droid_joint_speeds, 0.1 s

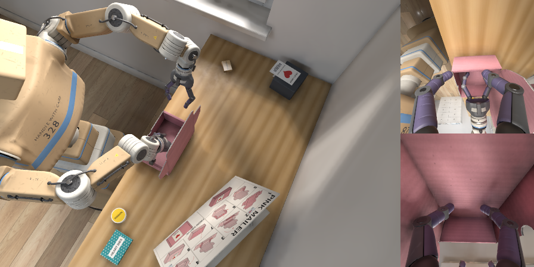R joints 100 1 -103 65 -51 15 -2, 500 46 22, 14 48 -87, -96 28 0, 51, tips 0 -34 146, 0 34 147. L joints 119 10 -131 48 -67 65 -63, 506 180 119, -11 -38 -92, 96 -29 0, 58, tips 0 38 146, 0 -37 147. Torso joints 417. Base. Camera 700 -322 1152, -7 35 -93, 98 21 1

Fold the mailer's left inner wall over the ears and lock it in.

[0.00, 0.02, 0.01, 0.05, 0.00, -0.03, 0.02, 0.60, 0.000, 0.000, 0.000, 0.000, 0.000, 0.000, 0.00, 0.05, 0.09, 0.07, -0.04, -0.09, 0.01, 0.54, 0.000, 0.000, 0.000, 0.000, 0.000, 0.000, 0.000, 0.000, 0.000, 0.00]
